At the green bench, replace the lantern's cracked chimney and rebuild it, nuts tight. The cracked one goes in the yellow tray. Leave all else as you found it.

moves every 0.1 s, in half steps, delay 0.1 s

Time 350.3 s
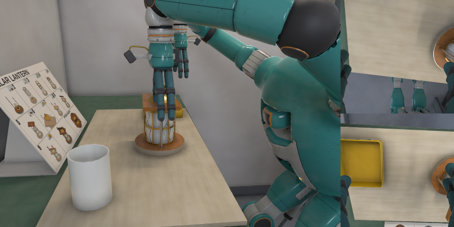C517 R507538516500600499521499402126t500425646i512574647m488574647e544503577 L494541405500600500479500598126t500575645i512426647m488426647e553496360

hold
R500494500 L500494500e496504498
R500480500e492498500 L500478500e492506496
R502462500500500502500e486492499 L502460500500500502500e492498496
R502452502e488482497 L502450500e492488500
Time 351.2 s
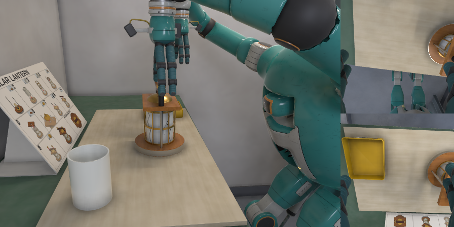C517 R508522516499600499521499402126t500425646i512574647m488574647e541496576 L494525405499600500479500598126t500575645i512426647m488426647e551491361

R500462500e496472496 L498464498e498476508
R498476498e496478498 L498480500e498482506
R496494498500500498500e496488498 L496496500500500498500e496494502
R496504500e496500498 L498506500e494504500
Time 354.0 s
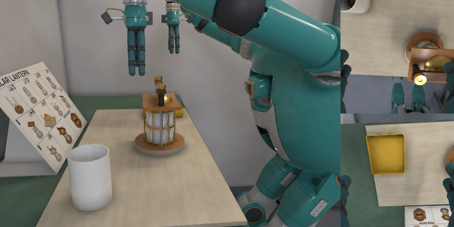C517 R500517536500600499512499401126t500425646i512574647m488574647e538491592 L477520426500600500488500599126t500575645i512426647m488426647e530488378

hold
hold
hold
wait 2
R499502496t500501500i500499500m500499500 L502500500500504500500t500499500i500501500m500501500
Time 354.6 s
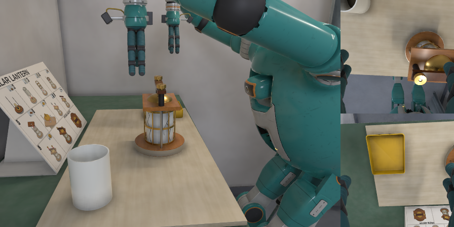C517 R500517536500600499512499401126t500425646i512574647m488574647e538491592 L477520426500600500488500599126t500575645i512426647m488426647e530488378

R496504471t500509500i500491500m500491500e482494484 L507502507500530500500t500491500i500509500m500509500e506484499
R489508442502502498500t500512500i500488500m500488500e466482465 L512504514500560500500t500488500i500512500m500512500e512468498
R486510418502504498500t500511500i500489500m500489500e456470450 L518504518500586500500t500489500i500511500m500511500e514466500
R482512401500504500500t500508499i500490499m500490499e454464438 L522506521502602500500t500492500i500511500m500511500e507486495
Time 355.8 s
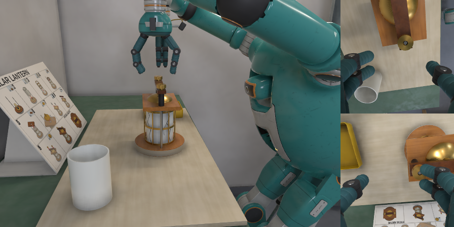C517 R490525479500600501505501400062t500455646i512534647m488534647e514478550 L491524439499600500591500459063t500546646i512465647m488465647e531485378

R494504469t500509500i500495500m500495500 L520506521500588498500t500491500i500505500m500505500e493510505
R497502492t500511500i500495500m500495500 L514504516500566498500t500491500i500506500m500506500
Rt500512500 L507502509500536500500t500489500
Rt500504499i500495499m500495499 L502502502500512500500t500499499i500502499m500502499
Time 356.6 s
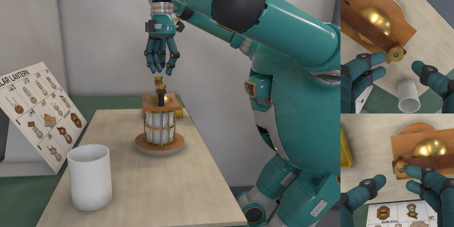C517 R489525477500600500505500400023t500479643i512519645m488519645e513478547 L493525442500600500567500426038t500529646i512474647m488474647e530486379

R497512494 L500514500
R493526489 L498528500
R495536491 L498540498
R498540498i500501500m500501500 L498544498
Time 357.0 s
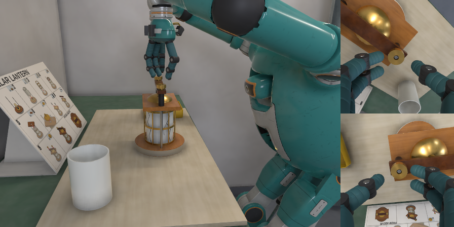C517 R488530475500600500505500400037t500473645i512527647m488527647e512480546 L493530442500600500568500426037t500528646i512474647m488474647e530489378

R500532500 L500536500
R500522500 L500522502
R500510500 L500510500
hold
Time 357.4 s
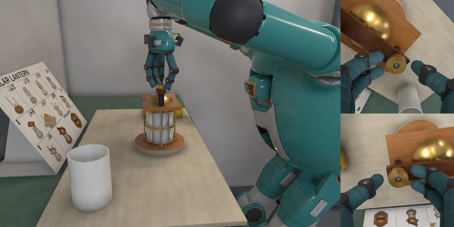C517 R488535475500600500505500400037t500472645i512527647m488527647e511482546 L493536442500600500568500426037t500528646i512474647m488474647e529492377

hold
R500500500
Rt500503500i500497500m500497500 Lt500496500i500504500m500504500
Rt500511500i500488500m500488500 Lt500488500i500512500m500512500
R498500500t500511500 Lt500488500i500512500m500512500
Rt500503499i500497499m500497499 Lt500490497i500508498m500508498
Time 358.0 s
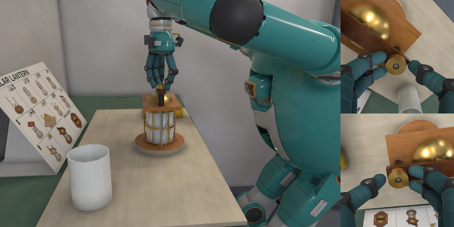C517 R488535475500600500505500400022t500480645i512519647m488519647e511482546 L493536442500600500568500426021t500520646i512481647m488481647e529492377

Rt500515494i500489496m500489496 Lt500478489i500518492m500517492
Rt500528486i500478491m500479491 Lt500465479i500528486m500528486
Rt500535479i500471486m500472487 Lt500464477i500530485m500529485
Lt500464476i500530484m500529485
Rt500535479i500472486m500473487 Lt500464476i500531484m500529485
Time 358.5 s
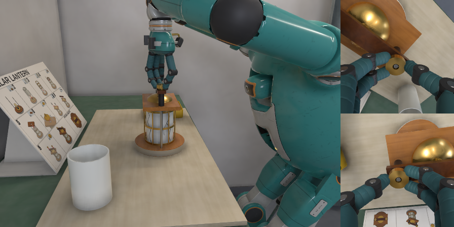C517 R488535475500600500505500400017t500483644i512517646m488516646e511482546 L493536442500600500568500426016t500517644i512483646m488484646e529492377

Rt500537476i500469484m500470485
R500498498500498500500 L500498502500498500500
R500498498500480500500 L500498502500480500500
R500498498500460500500 L500498502500460500500
R500498498500450500500 L500498502500450500500
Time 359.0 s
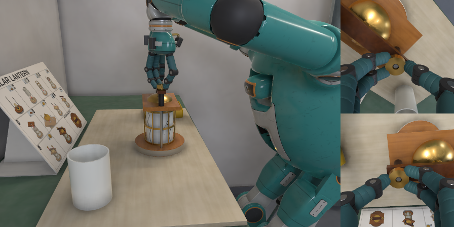C517 R488535475500600500519500402016t500483644i512517646m488515645e511483546 L493536442500600500577500437016t500517644i512483646m488484646e530492377

R500498500500448500500 L500498502500448500500
R502498500500446498500i500468483m500474486 L500498502500446500500
R504498501502446498500 L500498502500446500500e501486504
R506498501502448500500t500536477i500465482m500477488 L500498502498446500500
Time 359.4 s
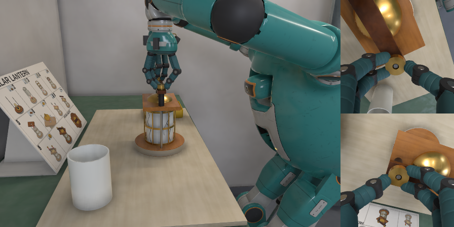C517 R487535474500600500557500418014t500484643i512520646m488510644e510485546 L493536442500600500597500474016t500517644i512483646m488484645e530490377

R506498503500450500500 L500498502498448500500
R508498503500464498500i500463481m500483491 L500498502500466500500
Rt500531481m500494497 L502498498500486500500
R506498499t500529482m500496498
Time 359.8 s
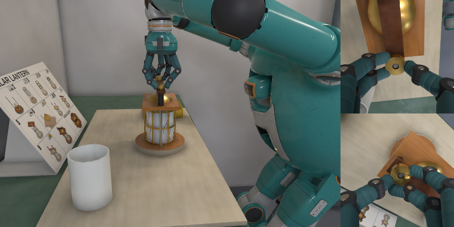C517 R487535475501600499572499431005t500487643i512523647m488495637e509487546 L493536443500600500600500493016t500517644i512483646m488484645e530489377

hold
Rt500524487i500468486m500498498
R504498499t500509496i500487496m500499499
R504496497t500499500i500501500m500501500
R502496496t500498500i500502500m500502500
R502496496t500498500i500503500m500504501
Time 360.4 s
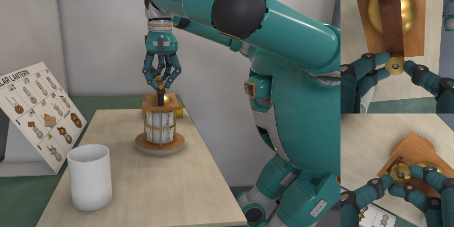C517 R487535475501600499572499431009t500484644i512524647m488495637e509487546 L493536443499600500600501494016t500517644i512482646m488484645e530489377

Rt500498500i500504500m500505501
Rt500493501m500518506
Rt500491501i500500499m500521507
R500500500502504500500t500492501i500497499m500520507
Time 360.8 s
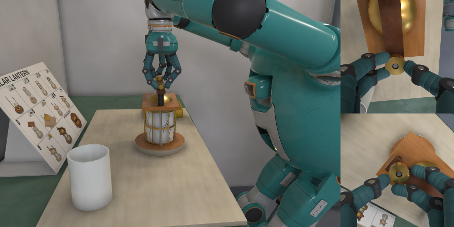C517 R487534474500600499573499431019t500479644i512528647m488504639e509486545 L493536443499600500600501494016t500517644i512482646m488484645e530489377

R502500502502538500500t500497501m500519506
R502500502500578502500i500498500m500510503
R504502502500598502500m500504501
R504502502500598500500e508482503
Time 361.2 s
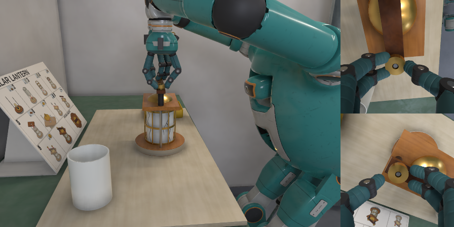C517 R487535475500600500542500409033t500474645i512525646m488525647e510484546 L493536443499600500600501494016t500517644i512482646m488484645e530489377

R504500501500564500500
R502500500500524500500
Lt500465478i500532483
hold
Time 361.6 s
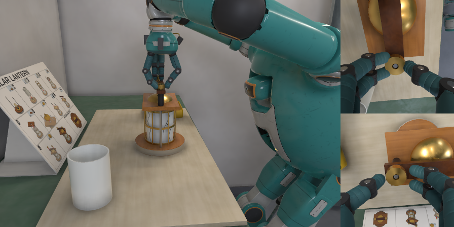C517 R488535475500600500504500400033t500474645i512525647m488525646e511483546 L493536443499600500600501494016t500517644i512482646m488484645e530490377

Rt500503500i500497500m500497500
R504500502t500510500i500489500m500489500
R507500505t500508498i500493499m500493499
Rt500501500i500498500m500498500
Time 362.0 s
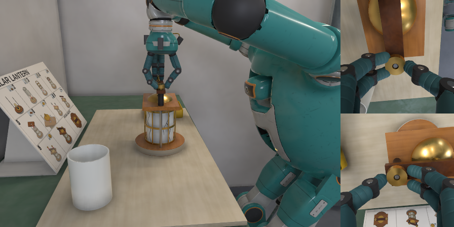C517 R488535476500600500505500400021t500480645i512520647m488518646e511483547 L493536443500600500600501494016t500517644i512482646m488484645e530490377

Rt500503499i500496499m500498499
Rt500519493i500483494m500485495
Rt500534482i500472487m500473488
R502500500500486500500t500539475i500467483m500469484
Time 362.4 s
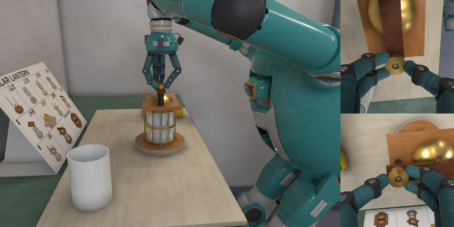C517 R489535476500600500505500400018t500482645i512518646m488516646e511483547 L493536443500600500600500494016t500517644i512482646m488484645e530490377

R502500500500472500500
R504500499500464500500i500467483
R506498499500464500500i500466483
R506498501500474500500
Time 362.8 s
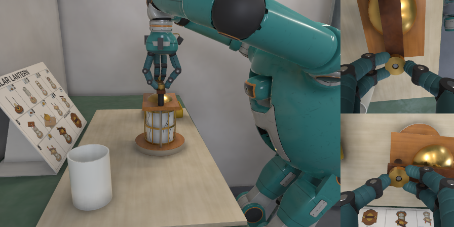C517 R488535476500600499529499404016t500483644i512518646m488514645e511484547 L493536443500600500600500494016t500517644i512482646m488484645e530490377

hold
hold
R506498501502480500500
R506498501502464500500
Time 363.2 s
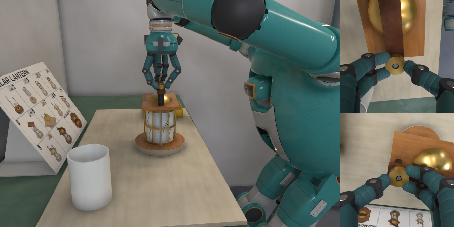C517 R488535476500600499538500407016t500483644i512519646m488514645e511484547 L493536442500600500600500494016t500517644i512482646m488484645e530490377

R506498501502472498500
hold
hold
R506498503500478500500
